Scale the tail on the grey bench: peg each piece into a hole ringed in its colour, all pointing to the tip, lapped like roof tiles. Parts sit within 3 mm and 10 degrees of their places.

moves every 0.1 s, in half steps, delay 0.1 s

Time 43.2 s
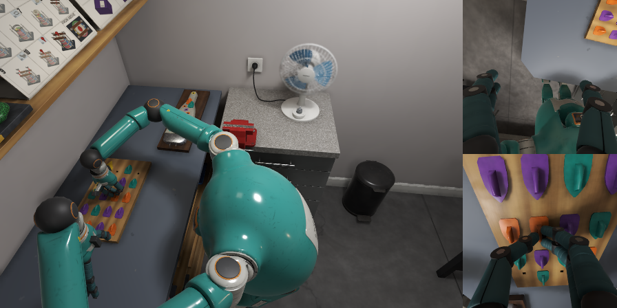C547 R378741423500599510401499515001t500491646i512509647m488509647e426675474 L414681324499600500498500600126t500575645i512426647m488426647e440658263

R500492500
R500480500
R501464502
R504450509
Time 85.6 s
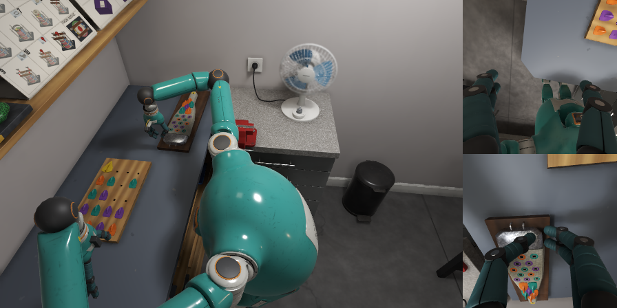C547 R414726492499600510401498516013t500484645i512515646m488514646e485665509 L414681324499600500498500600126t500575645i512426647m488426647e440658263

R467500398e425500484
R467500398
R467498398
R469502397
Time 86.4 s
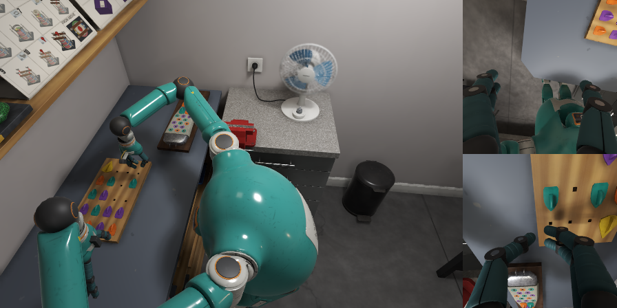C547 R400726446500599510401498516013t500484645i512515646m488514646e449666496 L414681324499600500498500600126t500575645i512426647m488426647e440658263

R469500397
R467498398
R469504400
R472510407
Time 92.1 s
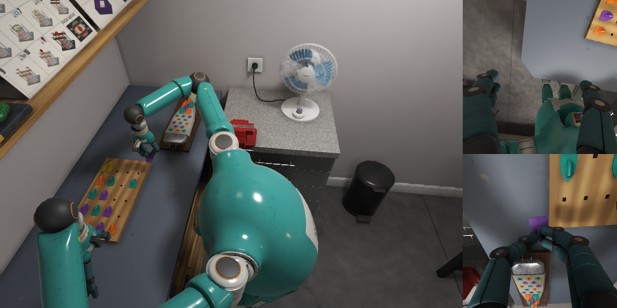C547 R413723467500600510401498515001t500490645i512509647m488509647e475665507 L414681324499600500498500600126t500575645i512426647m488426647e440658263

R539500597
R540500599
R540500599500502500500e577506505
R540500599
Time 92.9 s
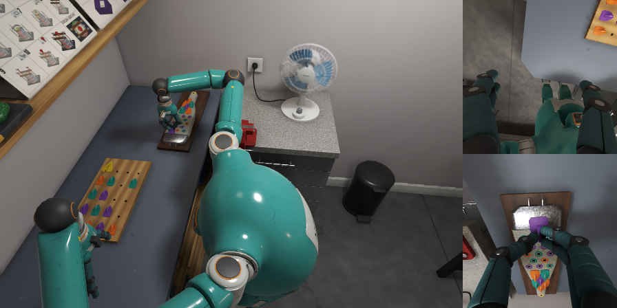C547 R430723508499600509401498516001t500490645i512509647m488509647e505665508 L414681324499600500498500600126t500575645i512426647m488426647e440658263

R540500599e528506495
R539500597e520508498
R534504591e512504499
R532506580502500499500e504502499
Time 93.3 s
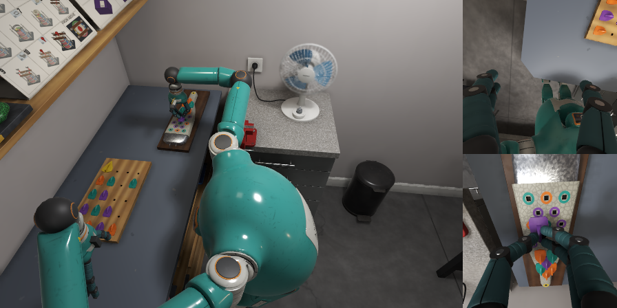C547 R439723530499600509401498516001t500490645i512509647m488509647e512666507 L414681324499600500498500600126t500575645i512426647m488426647e440658263

R526510565t500505498m500496498
R519514548t500504498i500497499
R511514526m500497498
R505512511m500497499
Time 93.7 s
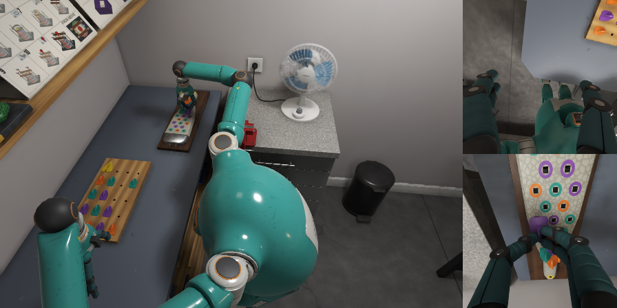C547 R445726545500600509401498516001t500490645i512509647m488508646e512666507 L414681324499600500498500600126t500575645i512426647m488426647e440658263

R501506504
hold
hold
hold
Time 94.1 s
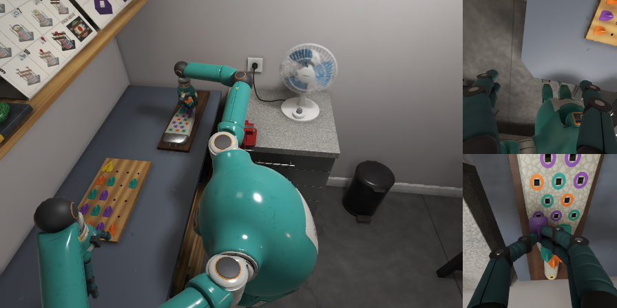C547 R445727547500600510401498516001t500490645i512509647m488509646e512666507 L414681324499600500498500600126t500575645i512426647m488426647e440658263

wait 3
R500508500500502500500
R503516500501504502500
R503518500501506502500
R500518500500506503500
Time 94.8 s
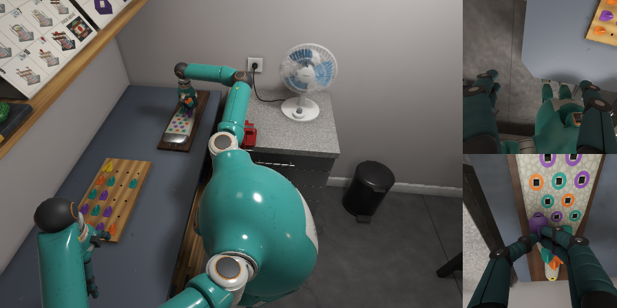C547 R446729547499599510402498518001t500490645i512509647m488509646e512667507 L414681324499600500498500600126t500575645i512426647m488426647e440658263

R499518498
R500514500
R500510500
R500508500
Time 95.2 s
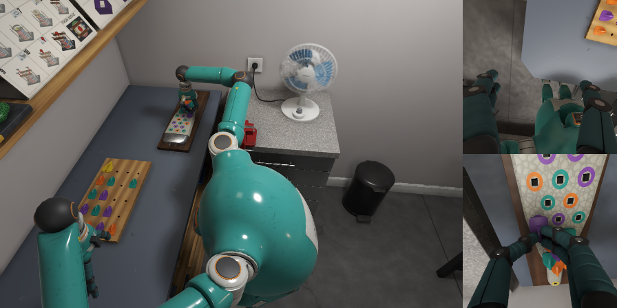C547 R446733547499599510402497520001t500490645i512509647m488509646e512667507 L414681324499600500498500600126t500575645i512426647m488426647e440658263

hold
hold
Rt500505498m500496498
Ri500496499
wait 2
Rt500503499i500498499m500498499
R500502500t500501500i500501500m500500501
Rt500498500i500502500m500502500
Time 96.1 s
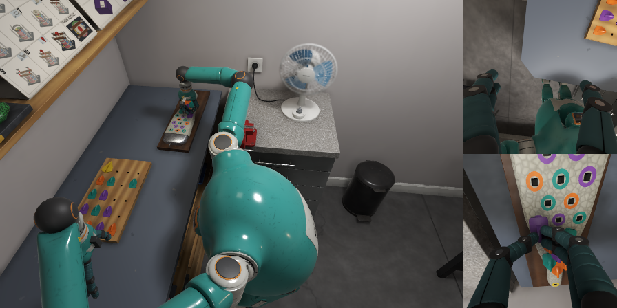C547 R446733547499599510402497520002t500490645i512509647m488509646e512667507 L414681324499600500498500600126t500575645i512426647m488426647e440658263

Rt500497500i500503500m500503500
Rt500496500i500504500m500504500
Rt500496500i500504500m500505500
Rt500496500i500504500
R500500500t500497500m500505501
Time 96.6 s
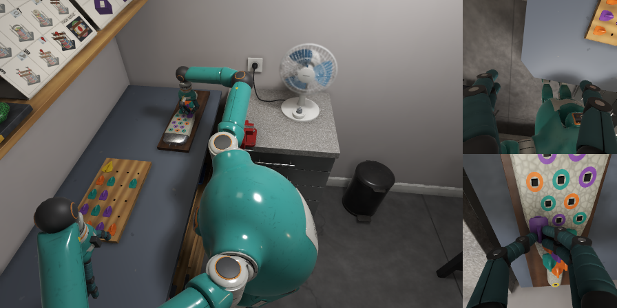C547 R446733546499599510402497520008t500487645i512513647m488511645e512667507 L414681324499600500498500600126t500575645i512426647m488426647e440658263

R498490501t500499500m500505501
R497482500
R490476485t500501500i500499500m500501500
R480474468i500500501m500499500
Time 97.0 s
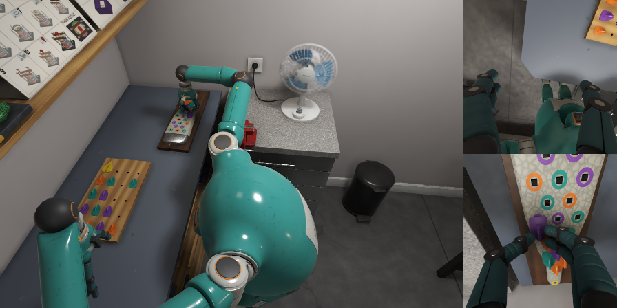C547 R445731546499600510402497520014t500484645i512515647m488516646e512666507 L414681324499600500498500600126t500575645i512426647m488426647e440658263

R466480448t500500501i500499500
R454488432i500500499e482502505
R446494420t500499500i500500499e471504508
R442496414500498500500m500500501e463500506
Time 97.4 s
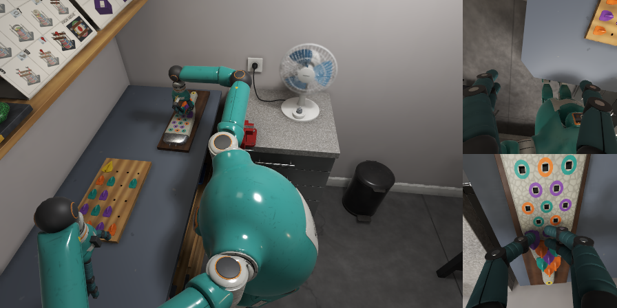C547 R437727533499599510402497520013t500484646i512514646m488515646e508666508 L414681324499600500498500600126t500575645i512426647m488426647e440658263

R442500411e456498507
R443500413e449500507
R442498414
R441500412
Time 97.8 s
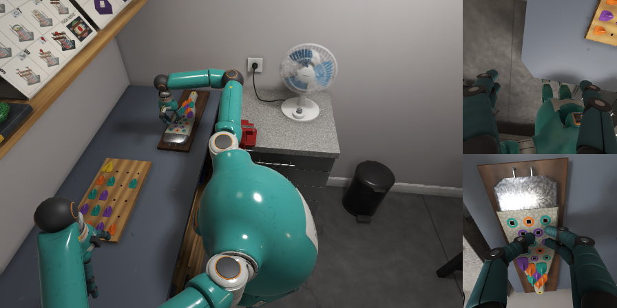C547 R424726514499599510402497519014t500484645i512515646m488515647e497666509 L414681324499600500498500600126t500575645i512426647m488426647e440658263

R442500411
R442502411499498498500
R442500414
R441500412
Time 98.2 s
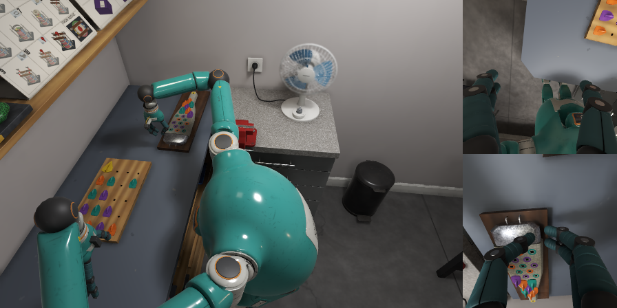C547 R413726496500599510402498518014t500484645i512515646m488515647e485665509 L414681324499600500498500600126t500575645i512426647m488426647e440658263

R441500412
R442500414
R443500413500498500500
R442500411e416498461
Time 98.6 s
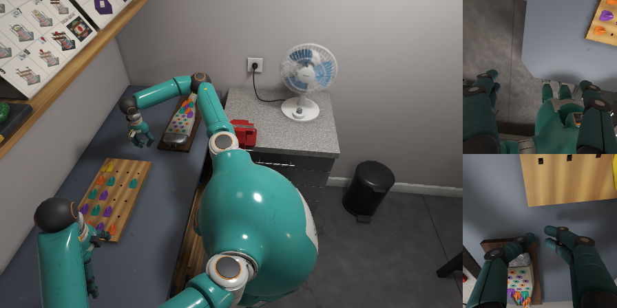C547 R400726477500599510402498518014t500484645i512515646m488515647e466666504 L414681324499600500498500600126t500575645i512426647m488426647e440658263

R441500412e419494454
R441498412
R441498412
R443500413
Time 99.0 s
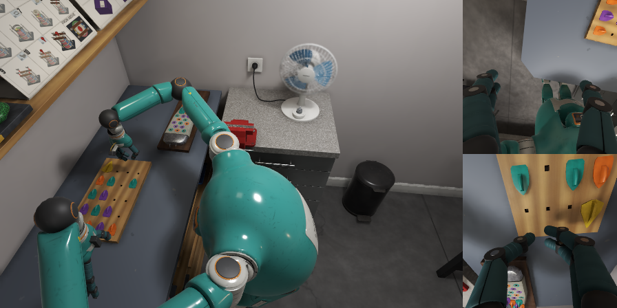C547 R387726457500599510401499517014t500484645i512515646m488515647e447666494 L414681324499600500498500600126t500575645i512426647m488426647e440658263

R443502413500498500500
R443504415
R448510422
R454518432e454506435
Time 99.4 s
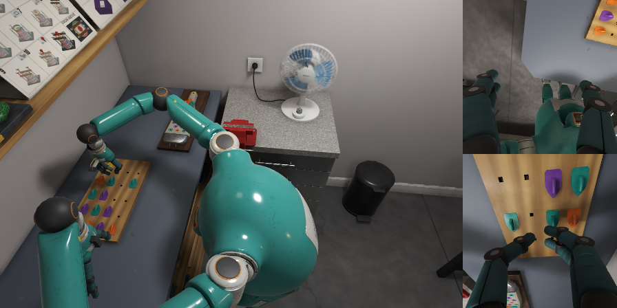C547 R372726435501599510401499516014t500484645i512515646m488515647e428669475 L414681324499600500498500600126t500575645i512426647m488426647e440658263

R467528450498498501500
R480532468
R490528485
R495518496
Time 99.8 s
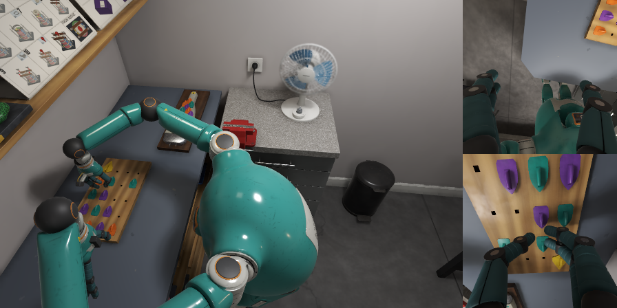C547 R366732426501600510401499516014t500484645i512515646m488515647e423671467 L414681324499600500498500600126t500575645i512426647m488426647e440658263

R500508500
hold
hold
hold
